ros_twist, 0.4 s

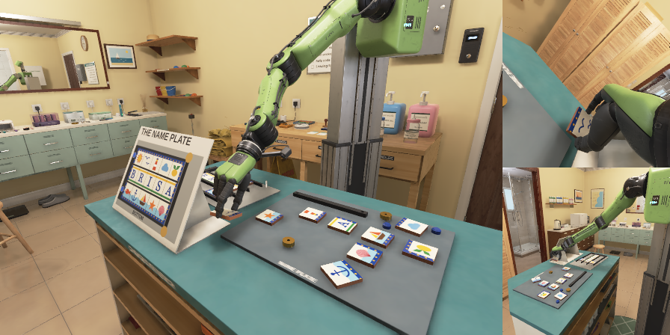R 333 -718 80, 4 -31 -95, 65 -71 26, 33, tips 14 15 124, 15 80 125, 7 45 63, -10 43 55. Base. Camera 877 -838 367, -90 30 -32, 33 94 -3

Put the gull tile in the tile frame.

twist: {linear: {x: -0.117, y: 0.089, z: -0.022}, angular: {x: -0.08, y: 0.30, z: 1.18}}
gripper: {position: 0.018}
thumb: {thumb_x: 0.000, thumb_y: 0.000, thumb_z: 0.000}
index: {index_x: 0.000, index_y: 0.000, index_z: 0.000}
middle: {middle_x: 0.000, middle_y: 0.000, middle_z: 0.000}
ring: {ring_x: 0.000, ring_y: 0.000, ring_z: 0.000}
cmd_vel: {linear: {x: 0.000, y: 0.000}, angular: {z: 0.000}}
